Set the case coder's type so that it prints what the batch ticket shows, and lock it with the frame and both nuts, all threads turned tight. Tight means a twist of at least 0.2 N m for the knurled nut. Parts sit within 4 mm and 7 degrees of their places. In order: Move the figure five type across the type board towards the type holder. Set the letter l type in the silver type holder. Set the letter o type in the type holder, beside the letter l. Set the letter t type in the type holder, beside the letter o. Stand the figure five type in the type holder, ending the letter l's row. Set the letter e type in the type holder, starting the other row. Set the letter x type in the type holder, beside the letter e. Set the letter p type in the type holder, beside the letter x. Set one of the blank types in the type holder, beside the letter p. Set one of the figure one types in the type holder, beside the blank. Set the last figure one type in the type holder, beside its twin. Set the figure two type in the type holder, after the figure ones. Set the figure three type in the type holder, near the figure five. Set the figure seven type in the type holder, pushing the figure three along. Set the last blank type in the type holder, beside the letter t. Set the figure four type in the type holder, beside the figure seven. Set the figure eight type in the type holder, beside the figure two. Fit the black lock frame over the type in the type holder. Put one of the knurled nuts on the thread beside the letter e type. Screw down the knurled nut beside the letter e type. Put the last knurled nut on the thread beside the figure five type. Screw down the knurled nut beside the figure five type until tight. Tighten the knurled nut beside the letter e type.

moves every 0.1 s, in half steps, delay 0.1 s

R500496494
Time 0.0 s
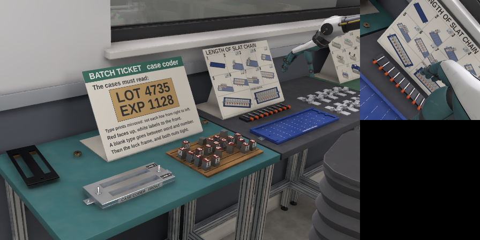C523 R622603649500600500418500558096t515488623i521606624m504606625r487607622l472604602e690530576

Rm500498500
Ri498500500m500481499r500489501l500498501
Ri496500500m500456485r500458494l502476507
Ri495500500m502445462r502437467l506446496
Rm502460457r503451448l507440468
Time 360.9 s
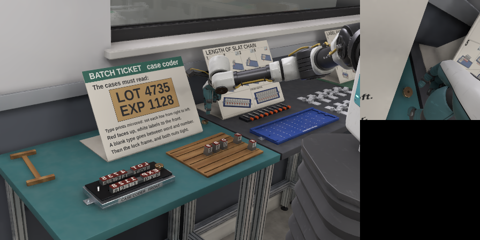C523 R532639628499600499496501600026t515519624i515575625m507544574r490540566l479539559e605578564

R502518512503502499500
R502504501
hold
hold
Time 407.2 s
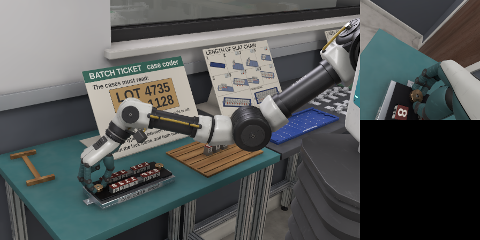C523 R451646489500600500411500454015t510531623i525561625m505560624r490542557l478541552e549598490

R504496495500510500500
R502496496500510500500t515533485m500487494r500501499
R502496494500510500500
R502496494500508500500
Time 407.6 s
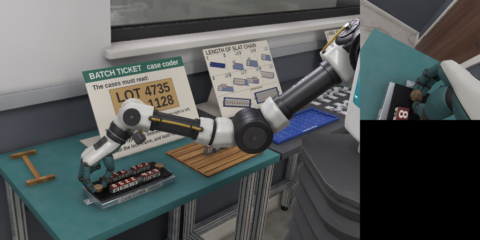C523 R451646489500600500408500460016t511530624i523562625m505560624r490543556l478542551e550599489

R502496494500508500500
R502496494500508500500
R502496494502510501500t515534485i497481493
R502496494500510500500
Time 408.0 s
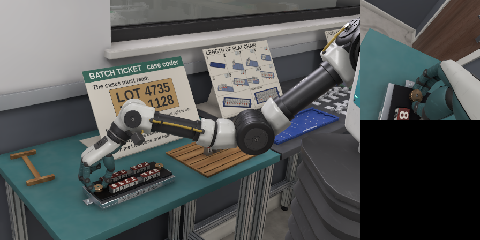C523 R451646490500600500406500465016t512530624i524562625m505559624r490543556l478542551e551600488

R503496493500510500500
R503496493500510500500
R503496493500510500500i497480492m500489495
R503496493500508500500
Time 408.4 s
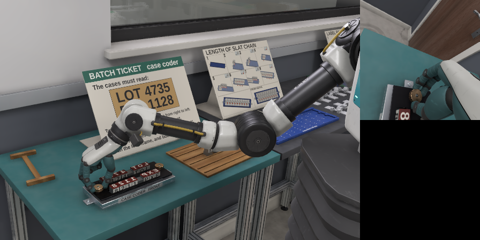C523 R451646490500600500404500471016t513530624i524562625m505560624r490543556l478542551e552601487

R503496493500508500500
R503496493500508500500t514534485i496479491
R501496492500510500500
R502496490501516498500
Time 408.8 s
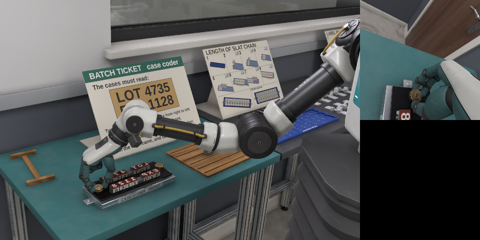C523 R451646490500600501403500476015t513531624i527562625m505559624r490543556l478542551e552601486

R502496490501520498500
R502496490498516499500t514534484i493478490m501491496
hold
hold
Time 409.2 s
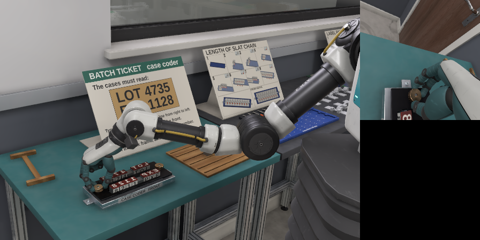C523 R451646490500600500401500486015t513531624i524563625m506558624r490543556l478542551e553602485

hold
R504496486t515534484i497478491m499493497
R502496496500500500500
hold
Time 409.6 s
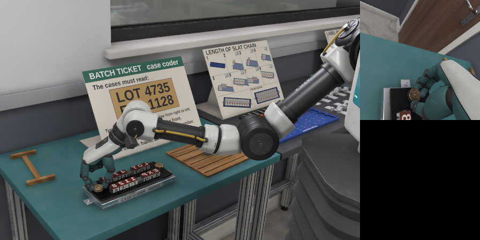C523 R451646491500600501401500486014t515531624i521563625m505555623r490543556l478542551e553602485

Rt513534484m500496498
Rm501500500
Rt511532486i499478491
R503496488500498500500t506516495i500489497
R503496482500492500500t500499500i499500500m499499500
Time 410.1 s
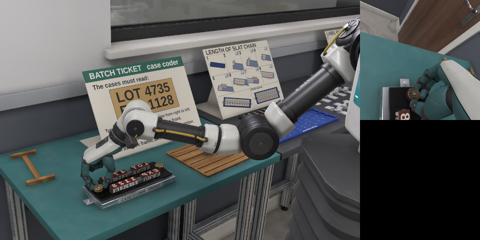C523 R451646491500600501401500486013t517531624i523564626m506554622r490543556l478542551e553602485

R504498480498488499500t500498500i499502500m499502500
R503498482498486499500t500496500i499504500m499504500
R504498484498486499500t501495500i500506500m500512502r500498502l500499502
R504496486498486499500t500496500i502506500m501515503r500499503l500499503
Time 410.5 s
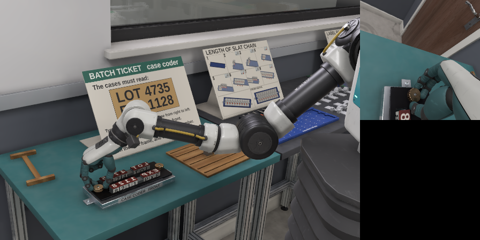C523 R450646490499600501402500478023t515526624i521568626m505559623r490542556l478542551e552601485

R503498493501486498500t500497500i502500499m501513502r500498507l501498505
R503498497501486498500m501505501l501499503
R505498498500466500500i501498500m501500501l501498503
R507498499500436500500r500500502l501499503
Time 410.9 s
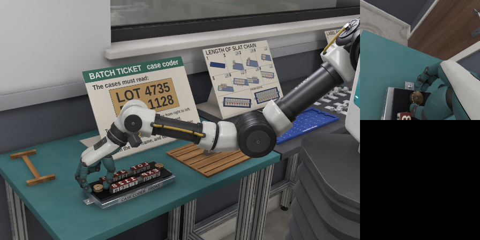C523 R451646488500600501406500466029t514525624i523569625m506570625r490540563l479540556e551600487

R504498500500418500500t502498501r500500502
R503496499500420500500r500500502l500500502
R502496501498430499500t500500501r500500502
R503496499498446499500t499501500l500500501
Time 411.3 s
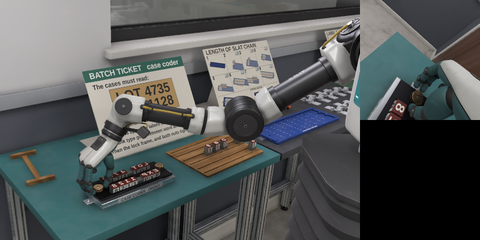C523 R451646489500600501435501424030t517524625i524569625m506569626r490540565l479539559e542589494

hold
hold
Rt499501500
hold
